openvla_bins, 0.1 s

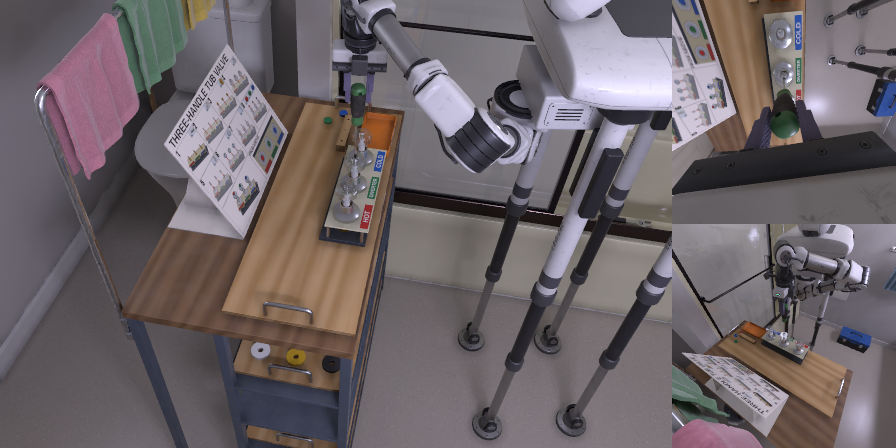R 48 -276 1333, -1 69 72, 100 4 -2, 33. Camera 1096, 2 -69 -72

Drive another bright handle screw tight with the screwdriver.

128 127 128 128 98 99 66
